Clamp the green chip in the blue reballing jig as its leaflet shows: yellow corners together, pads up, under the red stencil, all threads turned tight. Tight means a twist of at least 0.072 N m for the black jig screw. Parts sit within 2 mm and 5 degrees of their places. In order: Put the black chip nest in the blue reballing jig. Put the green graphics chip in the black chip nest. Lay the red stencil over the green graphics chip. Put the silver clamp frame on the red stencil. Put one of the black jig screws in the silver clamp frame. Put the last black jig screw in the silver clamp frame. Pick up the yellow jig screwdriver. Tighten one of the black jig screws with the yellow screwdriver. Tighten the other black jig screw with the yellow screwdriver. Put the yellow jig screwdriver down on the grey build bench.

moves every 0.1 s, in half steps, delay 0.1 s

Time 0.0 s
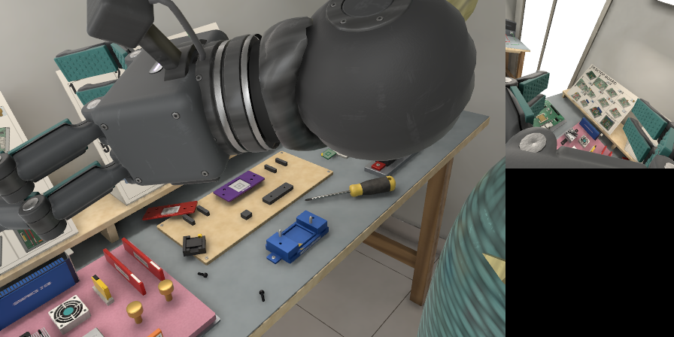C532 R458529315405517525522483596112e566480402

hold
R499508522498498496500
R494522557496496491500
R492532588495496487500
R492538599493494483490
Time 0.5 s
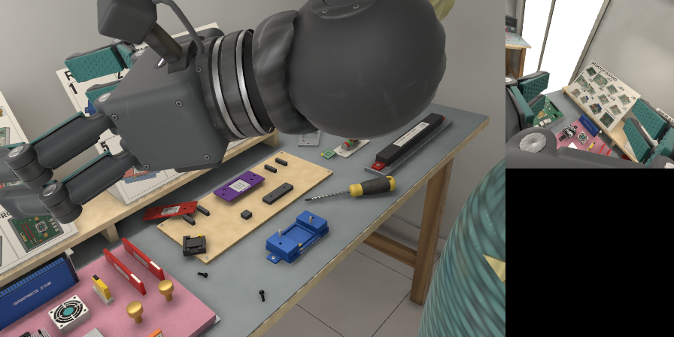C532 R457533323405522523519484597112e568483409

R491542597493494483500
R493546596493494483489
R491550597495494483500
R491552595495494483490
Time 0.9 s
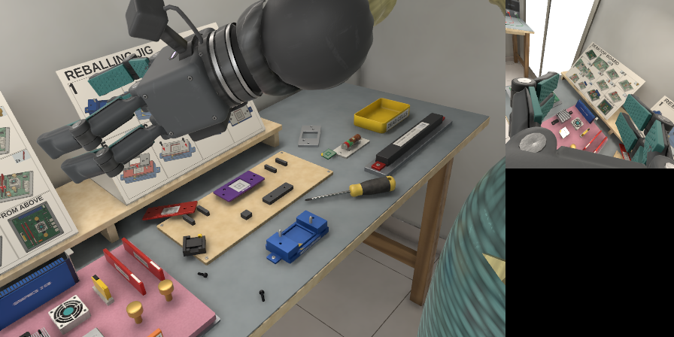C532 R455542345408535517513487598093e575495430

R492554593494494481500
R492556593494494481491
R493560590495494483500
R492564588495494483490
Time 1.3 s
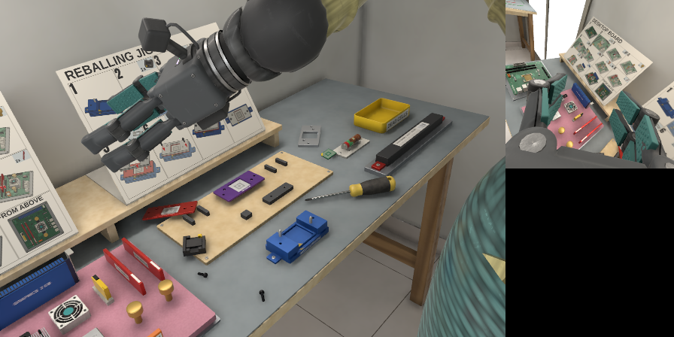C532 R454555367413548511507490599075e584508446

R492568584495494483500
R492572579495494483495
R492574577497496482500e518552538
R492580573497496482500
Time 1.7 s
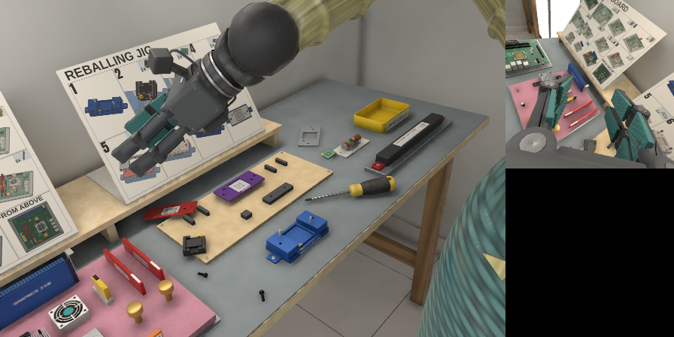C532 R452571385420560504501494600061e591520457

R492586569497494482500
R495588561497494482500
R494592553497494482500
R495598544498494481500e488550523
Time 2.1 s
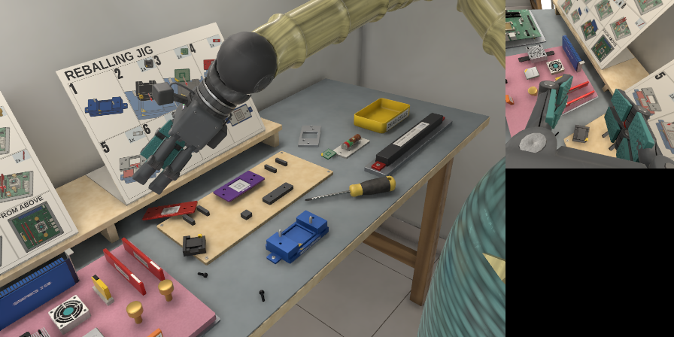C532 R451590400429570499495497600061e593531463

R496600536498494481500
R496600526497494484500
R497586514498496486500
R499564507500498489500
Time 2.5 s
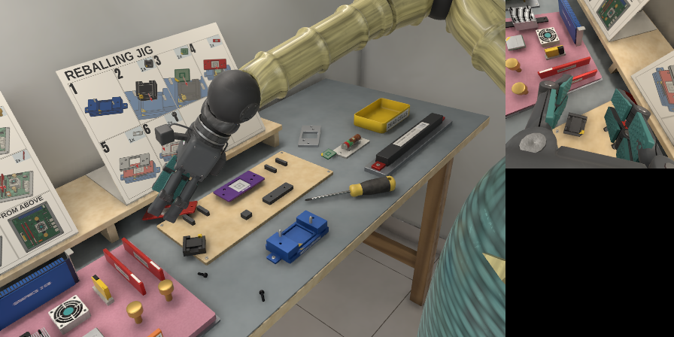C532 R450612407439579494490500600061e589542468

R499534503501498493500
R500512500
hold
R501500497
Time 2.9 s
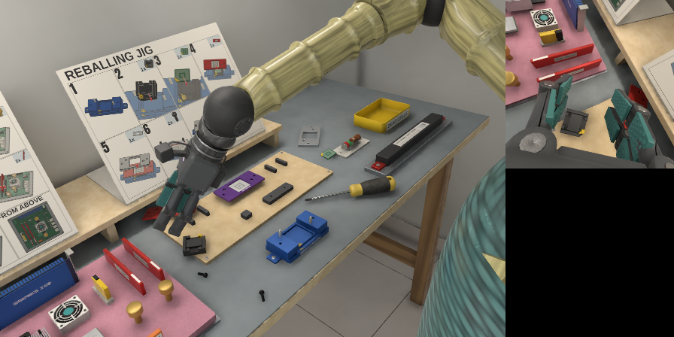C532 R450619408442582494489500599061e586545468

R501500497500502500497
R505516496
R514540492500500500496
R516554491
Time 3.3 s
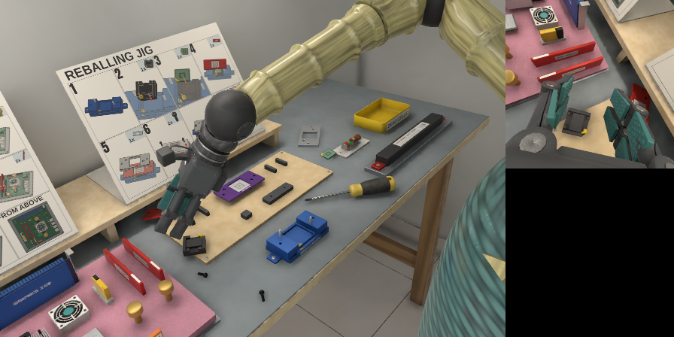C532 R451622407442582494490500599057e586545468

R510550493e496532510
R505536496
R500518500
hold
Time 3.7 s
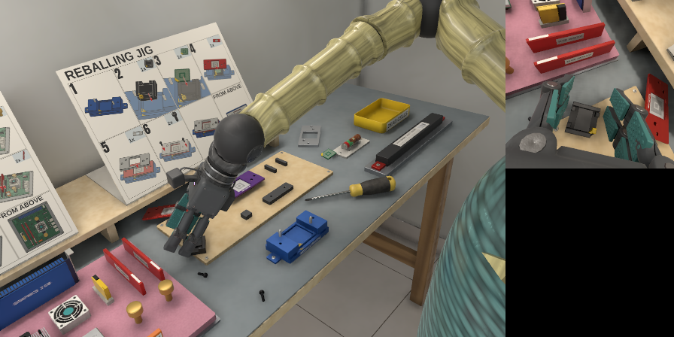C532 R453631406442582494489500599057e585551470

hold
R499500498500500500492
hold
hold
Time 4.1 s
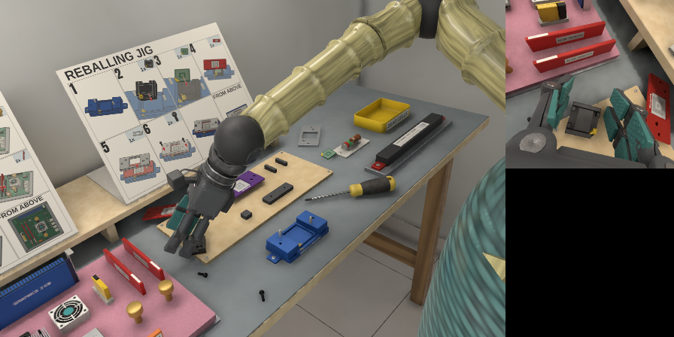C532 R453631406442581494489500599052e585551470

R500498500
R500498500500500500484
hold
hold
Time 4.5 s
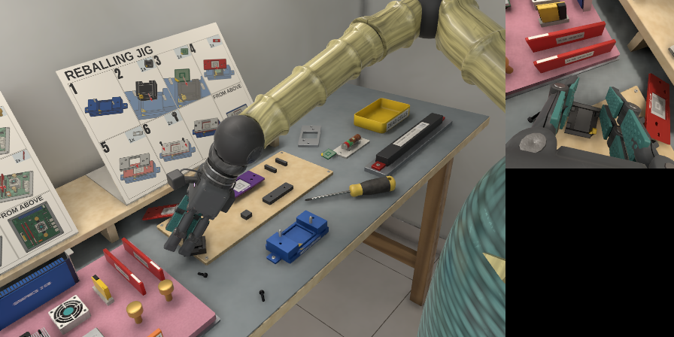C532 R453631406442581494489500599043e585551470

R500500500
R500498500500502500500
R503486501500510500500
R506474504500518500500
R513474505499526498500
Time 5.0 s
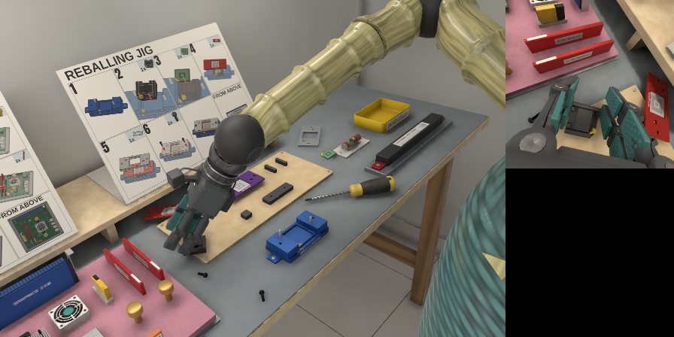C532 R453630406442581496493500600043e585550470

R520480507499534498500
R525484507502536499500
R525486507502536499500
R527488508500538500500
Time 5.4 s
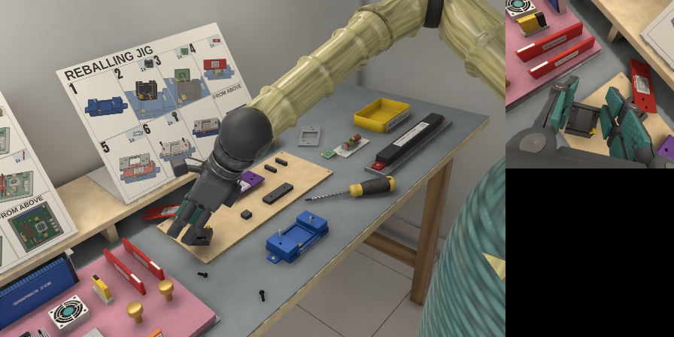C532 R457625408443582509516501599043e586545468

R529490507500538500500
R529492507501536497500
R529492507501536497500
R531492506499536498500e489486489
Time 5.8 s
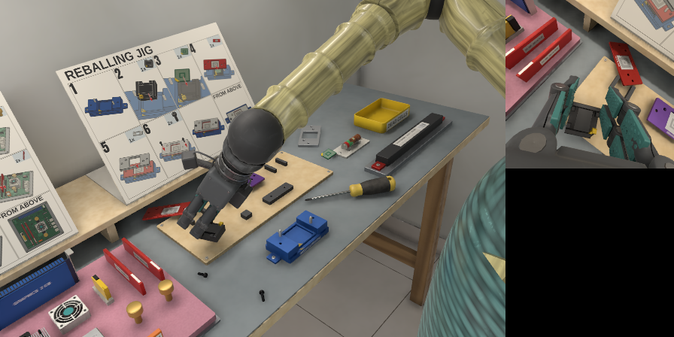C532 R463623410448582525543501590043e585540466

R531494506500536500500e487488490
R531494506502538499500e485482489
R532494504501538497500
R532494504501538497500
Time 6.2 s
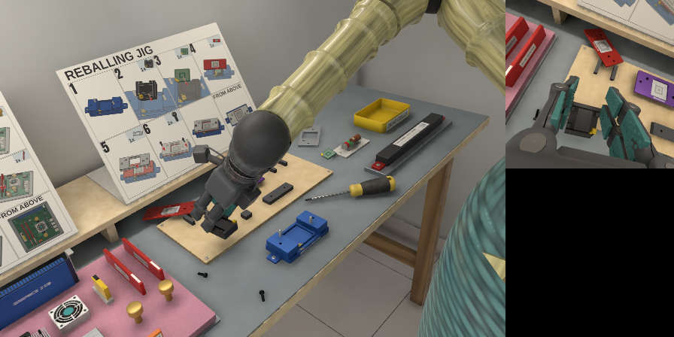C532 R470621411456581538567501574043e582537464

R533494506499536498500
R535496505499536498500
R535496505501536497500
R534496503501538497500
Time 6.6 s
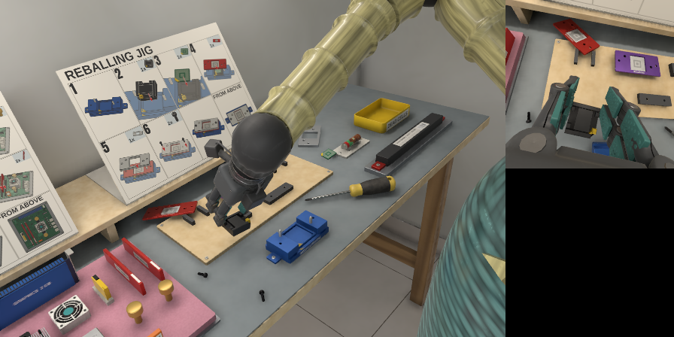C532 R478620412469582549585501553043e580533461

R534496503499538498500
R536498502499536498500
R536498502499536498500e489496494
R536498502501538497500e487498495
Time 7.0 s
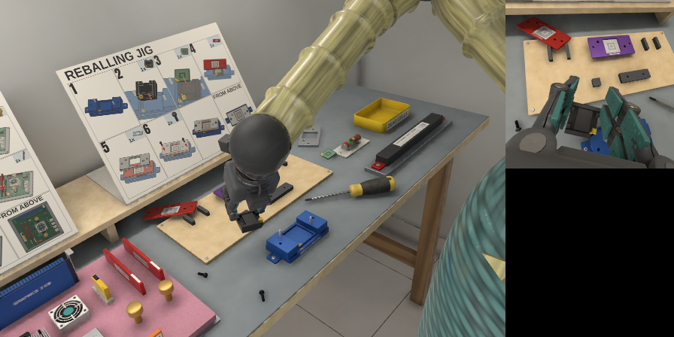C532 R486619413484582555596501527043e577530459

R536498502501538497500
R535500500499536498500
R535500500499536498500
R535500500499538498500
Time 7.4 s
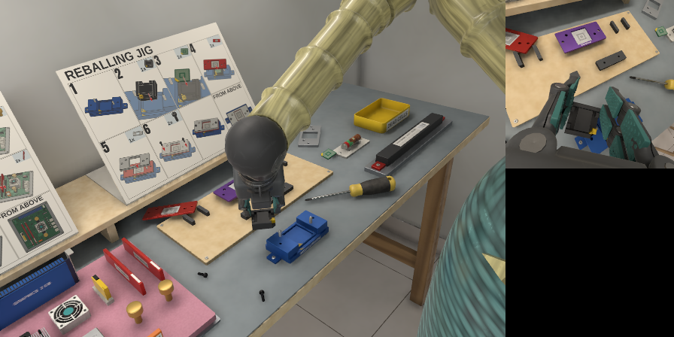C532 R494619414500582558600500499043e576529458

R534500499499538498500e497472482
R536502498500536500500e497458473
R535502496500536500500e500464478
R533504497499536498500e499458472
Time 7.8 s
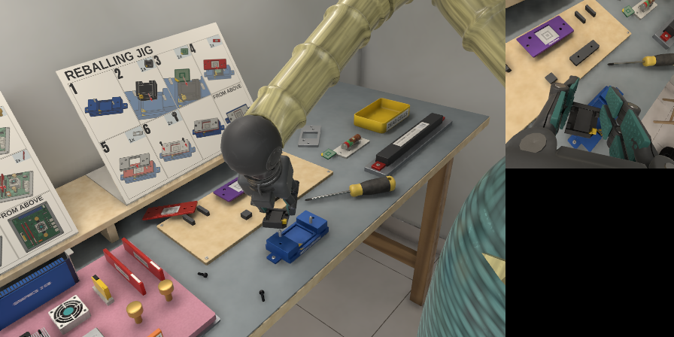C532 R502619414516582555596501471043e575524455

R532506499499536498500e500462474
R533506495499536498500e501468478
R531510496500536500500e496462471
R522514495500532500500e491458463
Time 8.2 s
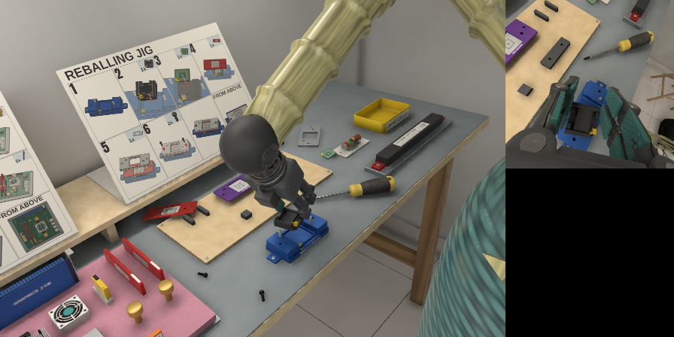C532 R509621413531582548584500446043e575516449

R515516494497528499500e478428429
R509514496497522499500e476422417
R503504497501512502500e489458453
hold
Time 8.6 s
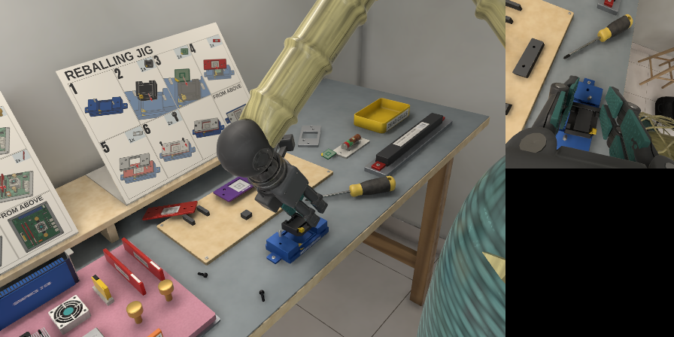C532 R513624412542582540570499429043e571502436

hold
R500498500
hold
R500500500
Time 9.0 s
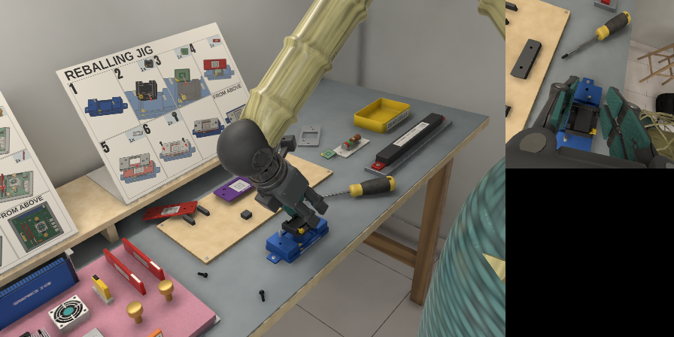C532 R513624412541582540569500428043e571501434

R499508503493500499500
R498514505485500500500
R499518507483500501500
R501520506483502501500
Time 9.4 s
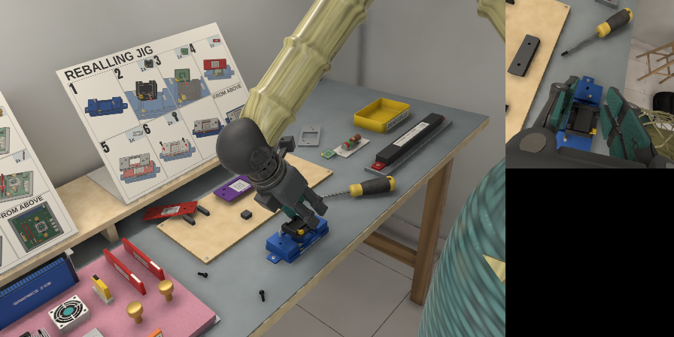C532 R513626413542584535569496428043e573503437

R499518503489502500500
R498514501496500500500
R499508503
R501502506503500501500
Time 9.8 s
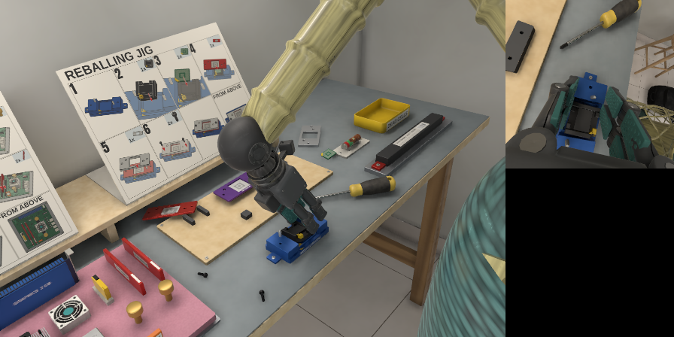C532 R513630414542586528568490428043e574507442

R502504504513500501500
R501506493526500500500e444452430
R499506492522500500500e443450422
R499506494508500499500e471476458
